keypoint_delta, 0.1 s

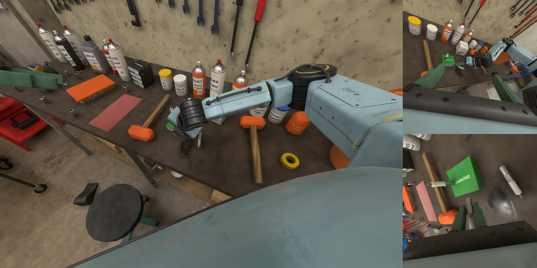R -91 461 374, -34 84 43, 77 51 -39, 17. L -304 172 267, 77 47 42, 61 -37 -70, 110. Camera 550, 0 80 60, 100 0 0

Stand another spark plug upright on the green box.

R512492526511517475478499478 L500500500
